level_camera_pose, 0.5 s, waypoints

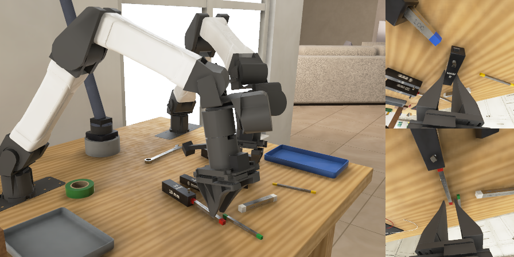R 52 355 636, 17 97 -19, 78 -1 63, 21. L 133 364 810, -10 94 -32, 96 1 -26, 21. Camera 380, 0 29 96, 100 -2 0
R513589409517597481578499563021 L533591452490594468596501474021

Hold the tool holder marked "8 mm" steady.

R513592409517597480578499563021 L533591452490594468596501474011
